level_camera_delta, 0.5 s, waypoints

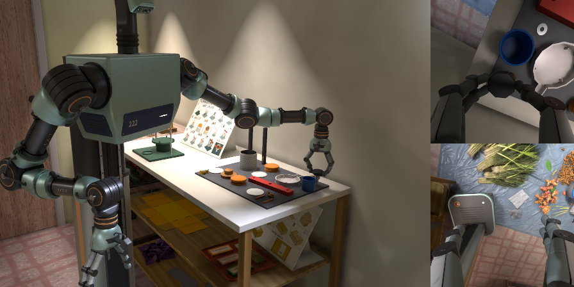R -280 600 843, -3 100 -5, -50 -6 -86, 126, tips 0 -75 146, 12 74 147, -12 74 147. L 440 526 1474, 0 100 0, -87 0 50, 41, tips 0 29 145, 12 -29 146, -12 -29 146. Base. Camera 1426, 0 27 96, 100 -1 0

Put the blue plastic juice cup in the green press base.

R500500500t500500500i500500500m500500500 L500460501500501500485t500484495i500513497m500513497 B500500500
